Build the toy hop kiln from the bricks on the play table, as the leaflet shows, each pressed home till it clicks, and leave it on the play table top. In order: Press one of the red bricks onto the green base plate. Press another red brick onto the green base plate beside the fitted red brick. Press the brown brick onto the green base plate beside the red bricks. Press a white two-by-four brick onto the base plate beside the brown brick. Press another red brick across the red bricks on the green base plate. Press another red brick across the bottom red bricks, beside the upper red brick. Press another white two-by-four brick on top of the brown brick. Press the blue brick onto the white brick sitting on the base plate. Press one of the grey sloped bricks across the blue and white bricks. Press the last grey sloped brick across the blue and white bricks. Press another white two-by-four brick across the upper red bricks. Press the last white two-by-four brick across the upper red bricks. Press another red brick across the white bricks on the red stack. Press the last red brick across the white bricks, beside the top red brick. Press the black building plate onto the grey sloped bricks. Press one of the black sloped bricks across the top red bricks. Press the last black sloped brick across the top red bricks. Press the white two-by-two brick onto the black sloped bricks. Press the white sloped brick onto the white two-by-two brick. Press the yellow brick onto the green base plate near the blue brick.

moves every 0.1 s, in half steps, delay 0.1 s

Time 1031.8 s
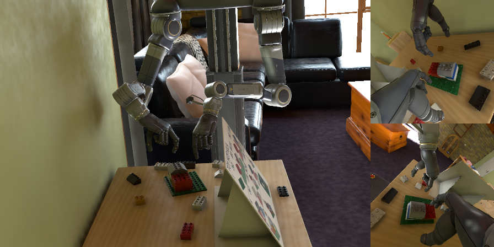C520 R466666650500600500597500476076t515501624i523592625m506592625r490540566l479539560e443633726 L503676662500600500553500585052t515499624i515408625m506457574r490460566l479461560e583643723

R495538562 L553502510498554499500
R495540562 L553502510498554499500
R495542565 L555502510498558499500
R494550576 L568500507500572500500
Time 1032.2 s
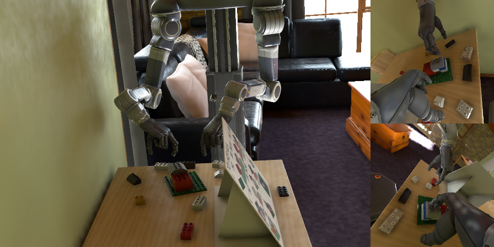C520 R464675664500600500597500476076t515501624i523592625m506592625r490540566l479539560e451640739 L514676664500600500582500557052t515499624i515408625m506457574r490460566l479461560e577643740

R494556584 L582500505500582500500
R495548569 L587498502500570500500
R498536549 L590500499501548498500
R498522526 L590500491501526498500
